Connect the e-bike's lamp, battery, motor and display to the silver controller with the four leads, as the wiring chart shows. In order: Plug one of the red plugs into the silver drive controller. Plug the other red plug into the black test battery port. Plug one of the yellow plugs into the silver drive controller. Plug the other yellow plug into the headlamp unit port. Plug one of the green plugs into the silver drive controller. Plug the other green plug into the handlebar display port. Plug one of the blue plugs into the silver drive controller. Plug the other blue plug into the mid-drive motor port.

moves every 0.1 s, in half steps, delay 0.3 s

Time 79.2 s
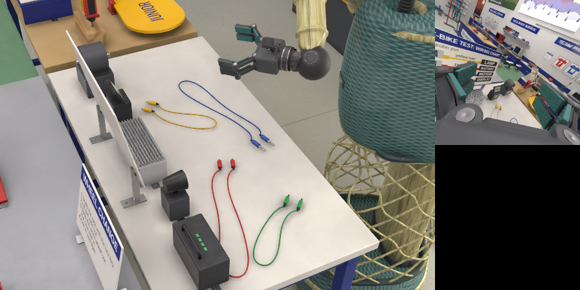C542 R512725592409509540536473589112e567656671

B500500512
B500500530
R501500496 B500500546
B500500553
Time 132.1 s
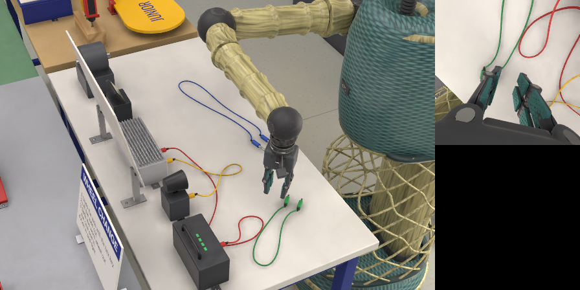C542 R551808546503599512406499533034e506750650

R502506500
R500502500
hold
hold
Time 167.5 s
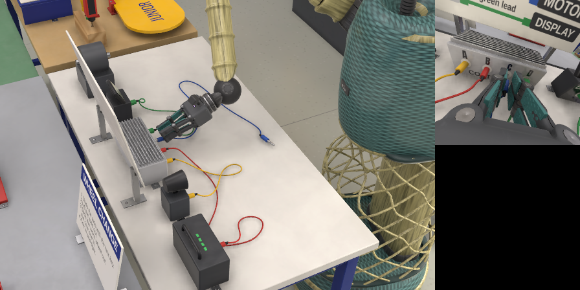C542 R467815611418541461457500590013e508708722

R486500493
R487500495
R489500496
R485500495
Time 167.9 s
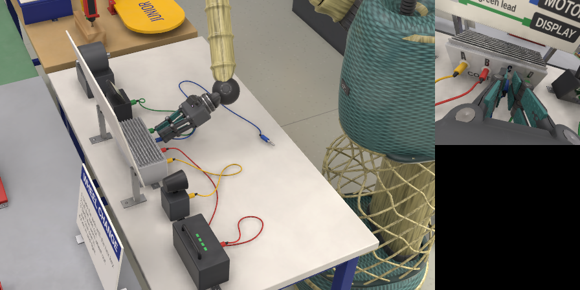C542 R465815610418542461457500590013e508708721

R482500494
R482500494
R480500492e497502486
R478500492
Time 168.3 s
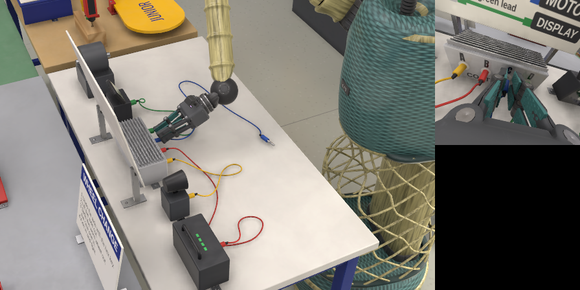C542 R464815610418542461457500590013e508708721

R482500494
R484500493
R487500495
hold
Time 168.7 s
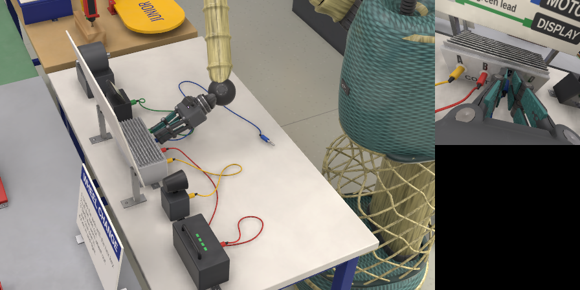C542 R462815609418542461457500590013e508707719

R487500497
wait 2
R489500498
R494500499
R498500500
R500500502
R503500504
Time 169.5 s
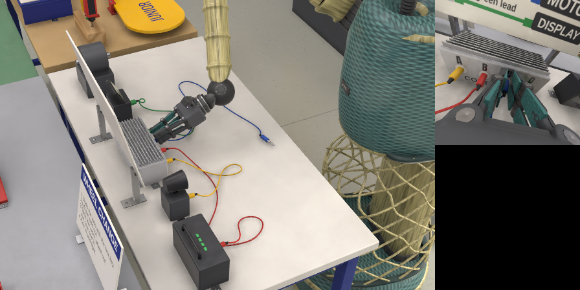C542 R462815609418543461457500590013e508707719

hold
hold
R502500502500502500516
R500500502
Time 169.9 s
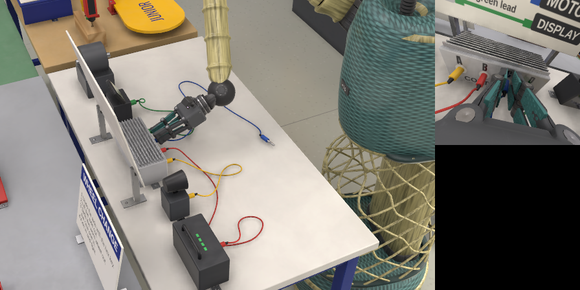C542 R462815609418541460457500590013e508708720

hold
hold
hold
hold
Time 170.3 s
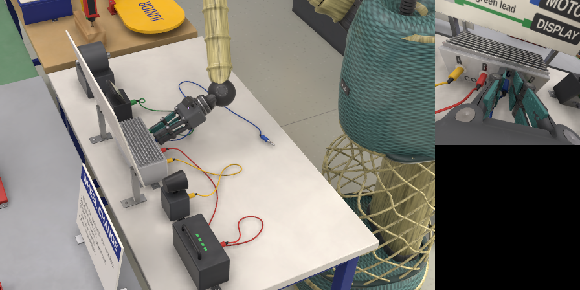C542 R462815609418541461457501590026e508708720

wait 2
R507492503
R518482506500498500500
R542464516504496499500
R566452523511490496500
R587454525523476493500e558406524
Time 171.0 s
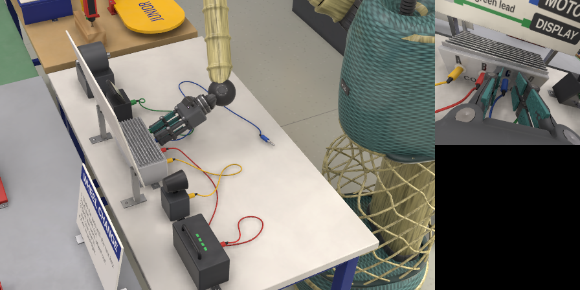C542 R463814609418541461457500590029e508708720

R599466524534462489500
R601478522540450487500
R596486521540440487500
R590494520536432486500
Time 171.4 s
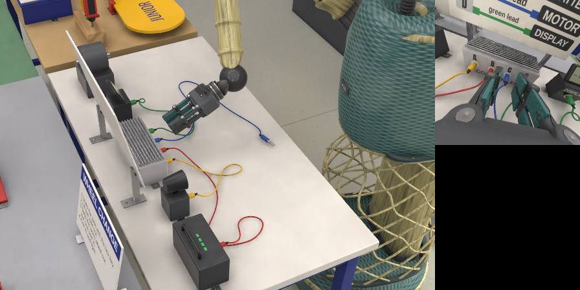C542 R475806614422547457449494586029e516695726

R586496519529428484503
R581500518521424481500
R576502519512422477504
R572506520501420475500
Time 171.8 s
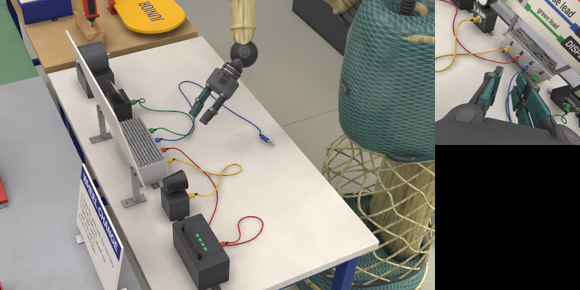C542 R496803619448565445418479553029e532675731

R570508520493422475500
R570512522482424473500e451608596
R570514520474428473500e439638599
R571522518468438474500e440650584
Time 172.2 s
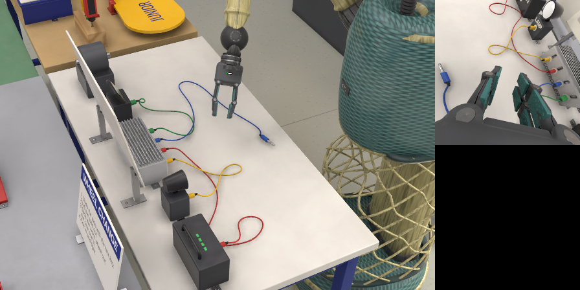C542 R514803623499574433401491493034e537676746

R572526513466448476500e446646563
R565526507470462482500
R551526499477474488500
R534520495487486495500
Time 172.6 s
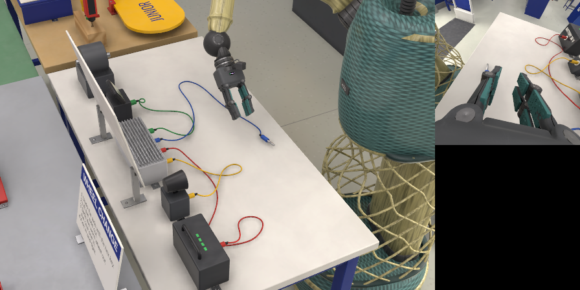C542 R529807627544557431415502448034e525705763

R515512493
R505506497
R502502500500500498500
hold
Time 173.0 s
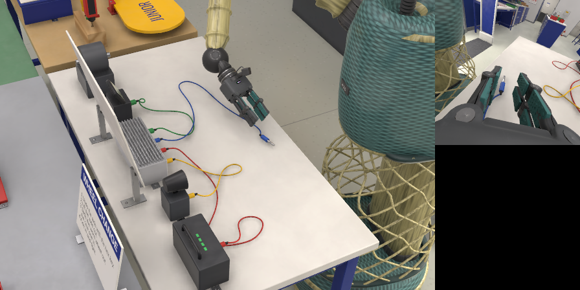C542 R539811628559544432424500435034e521717765

hold
R505510493500500500495
R508522488502500502500
R509532486
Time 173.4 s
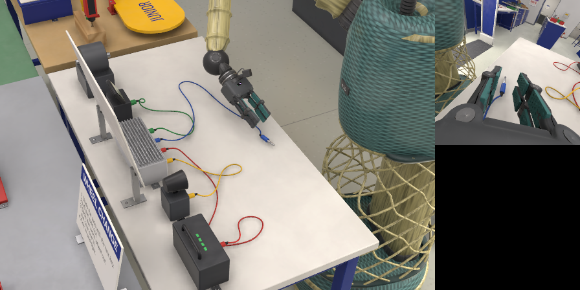C542 R539812627559543432425500434034e520718765

R511534485
R512532487
R508528490
R507520492
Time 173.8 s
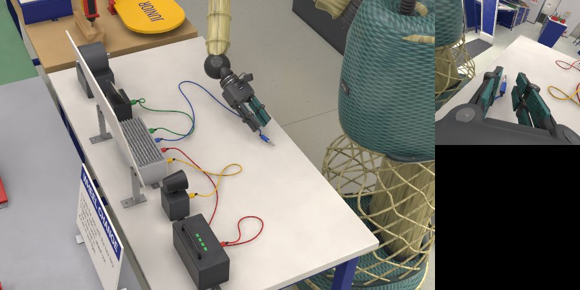C542 R540816625559544433425500434029e518719762

R505512495
hold
hold
R500502500500500500493
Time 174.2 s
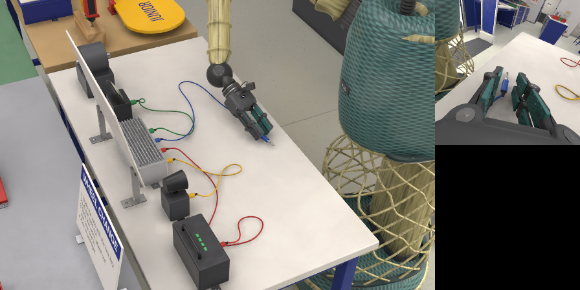C542 R542822623559544433425500434029e515724759

hold
hold
R500504498
R500502498500500500477
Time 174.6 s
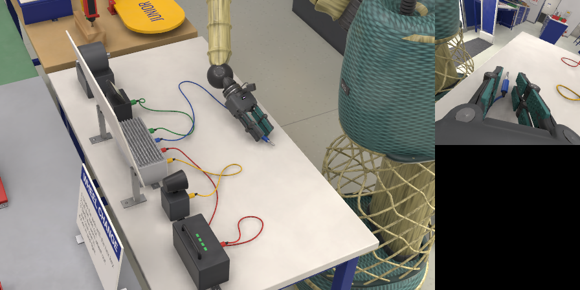C542 R543822623559544433425500434029e514724758

hold
hold
hold
hold
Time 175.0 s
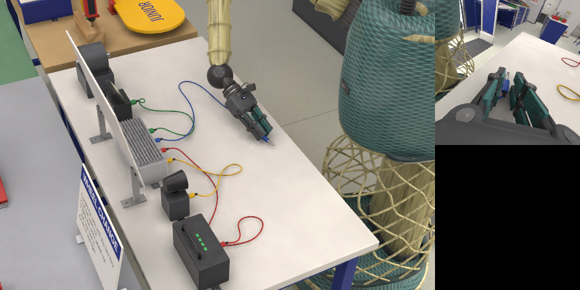C542 R543822623559544433425501434013e514724758

hold
R500492498
R498478500500502502500
R491450508505506505500e528450517
R479430519511510506500e544424523
R464434534519514510500e559408528
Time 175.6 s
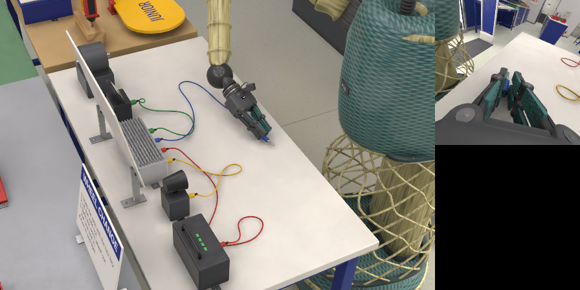C542 R543821623559544432425501434012e514724758

R448450546521518514500
R440464554524524517500
R438474554527528521500
R440482554527532523500
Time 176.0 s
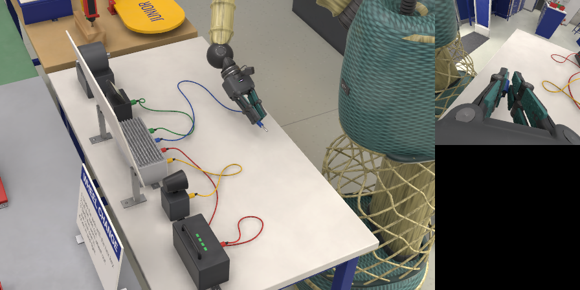C542 R537809628550554432419501441012e523710763

R436486556528540527500
R429490562527548531500
R426492567524554534500
R423494569520558535500
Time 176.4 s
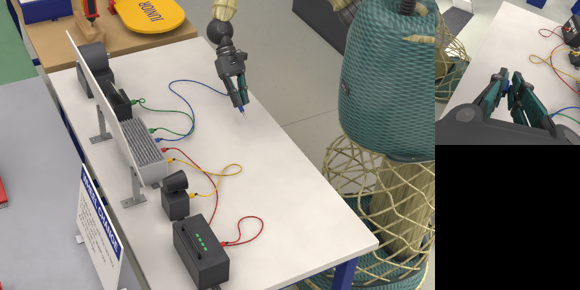C542 R523804640526571435408497461012e539687765

R417498573511562534500
R416500575503562534500
R412502578496562529500e507492494
R409502581487558525500e490522529
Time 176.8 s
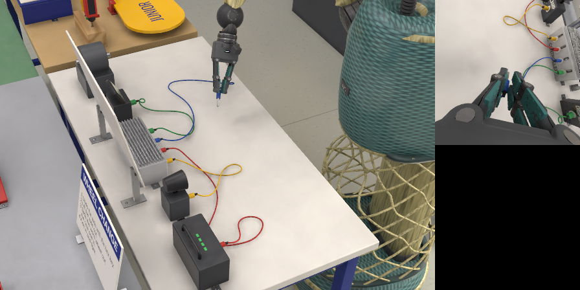C542 R507802654483581444403477497012e556665755

R407504581480554521500e480554570
R407506583473548516500e482578600
R407508583469542509500e489596615
R407508581466538505500e497606619
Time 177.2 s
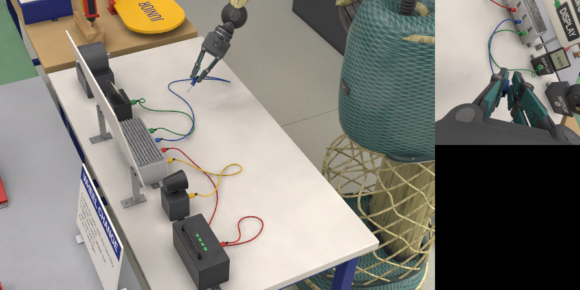C542 R487802671445571455417461539012e559663756

R406508579465534501500
R405512575465528499500
R403516572467524499500
R400520570469522498500
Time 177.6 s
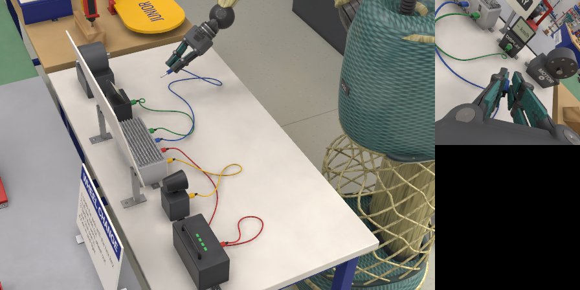C542 R467803688429558459435470570012e556682778

R401524556473518500500
R402530541478514501500e471594527
R416532520484512501500
R434528500490508502500
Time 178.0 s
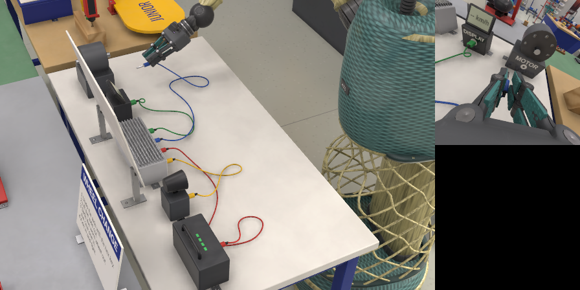C542 R443807703423549459449492586012e555710799

R459518490494504501500
R481508490
R494502493
hold
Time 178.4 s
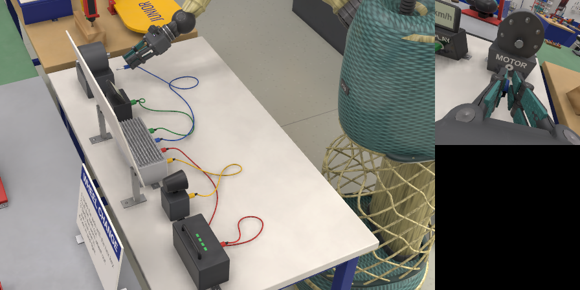C542 R429813705420546460455499589012e549720799

hold
hold
hold
R498500498500500502500
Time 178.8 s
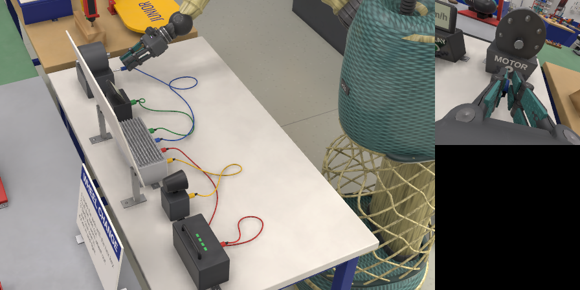C542 R428814704420545460455500589012e547722798

R495502497498502502500
R493504495496502503500
R491504496
R491502496498500502500
R492500493
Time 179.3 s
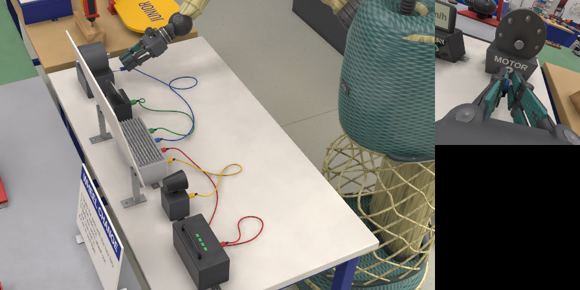C542 R427814704420544460455500590012e546724798

R492498493500500502500
R493498495
R493500495
R493498495
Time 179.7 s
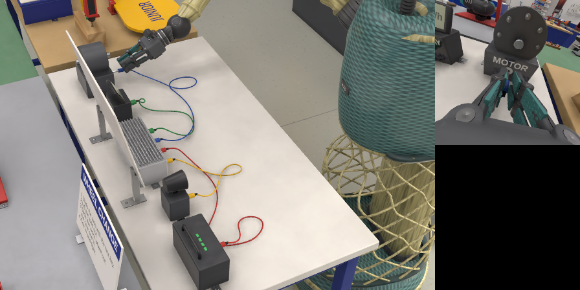C542 R425815703419543460456501590012e545726798

R493498495
R493498495
R493498495
R493498495
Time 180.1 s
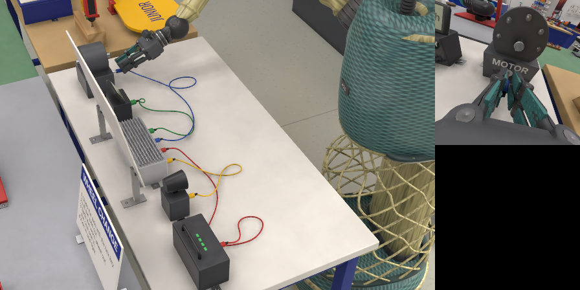C542 R423815702419542460456500590012e544727797

R491498494
R489498494
R489498494
R491498494
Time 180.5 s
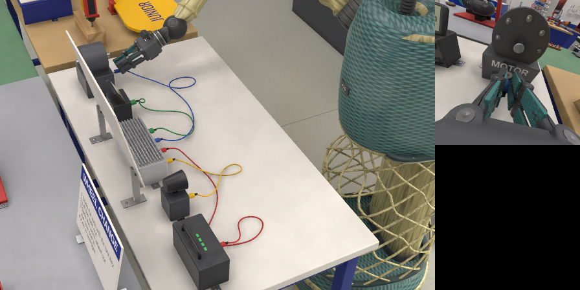C542 R422815701419543460456500590012e542726796

R491498494
R489498494
R486498493
R484500493
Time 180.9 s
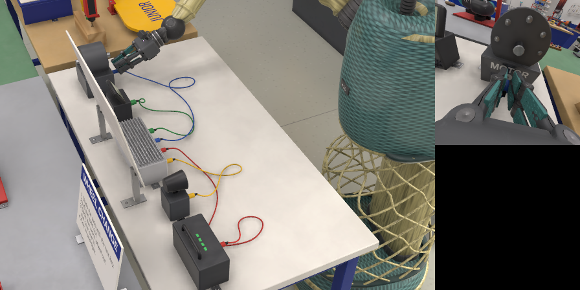C542 R420815701419543460456500590012e541726794

R482500492
R484500493
R486500493
R486498493
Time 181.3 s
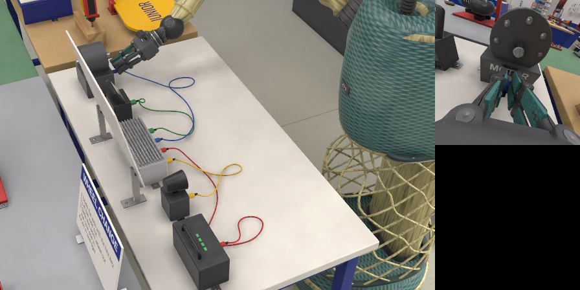C542 R419814700419543460456500590012e540725793

hold
hold
R493498495
R497498496
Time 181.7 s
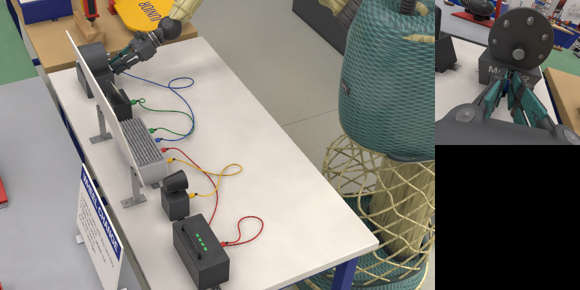C542 R418815699419543460456500590012e539725792

R502498500
R504498501
hold
hold
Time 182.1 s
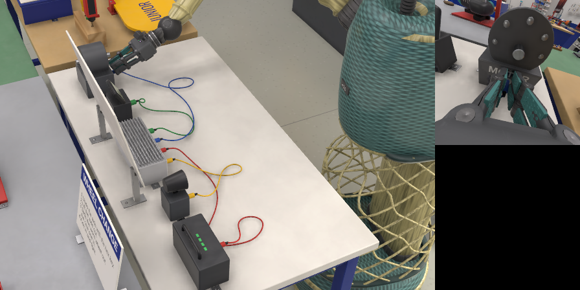C542 R418815699419543460456500590012e539725792

R504498499500500500516
hold
R502498500
R500500498
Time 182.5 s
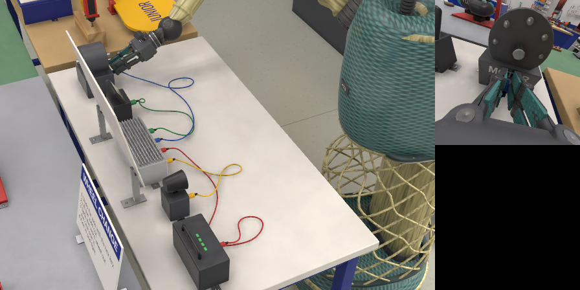C542 R418815699419542460456500590012e539726793

hold
hold
hold
hold
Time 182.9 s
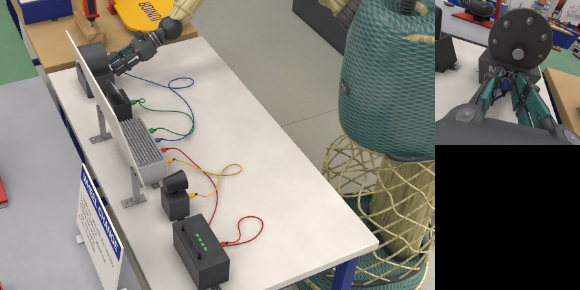C542 R418815699419542460456500590028e540726793

hold
R507492503500500500531
R515482505
R531464512502502498500
R545452517503506493500
R546448517505514487500
R543456518512522479500e517360437
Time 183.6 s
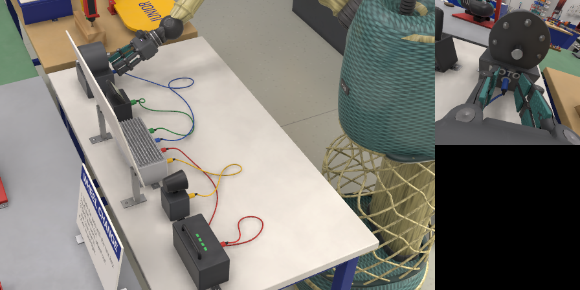C542 R420812701419543460456500590059e543723795

R538460516517528474500e512348410
R539462520521534473500e509350390
R546462523521538473500e513354377
R557456527517542474500e526358372
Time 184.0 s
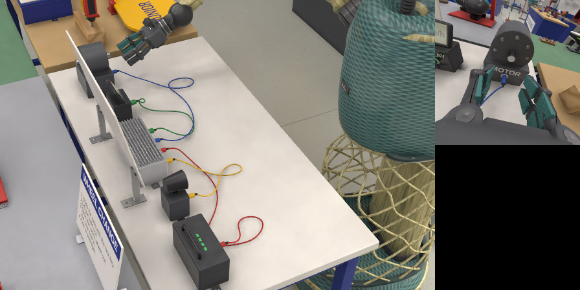C542 R428804704420551469464500593059e547705790

R566446533512542477500
R573442534501532485500
R573446534492520491500
R562460532491510496500
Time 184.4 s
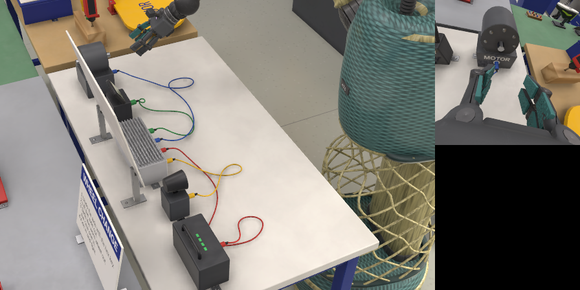C542 R440794711427569501492491599059e555670763

R543470522495506497500
R526482507
R513490503
hold
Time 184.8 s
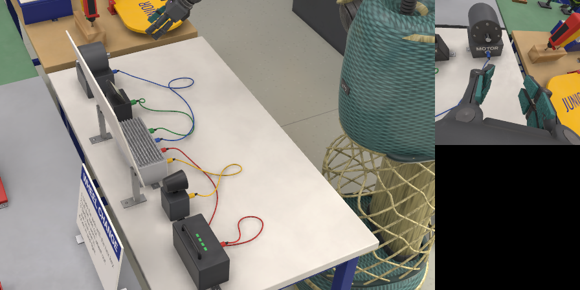C542 R453784718431572506504496600059e568663764

R501500504
hold
hold
R502498498
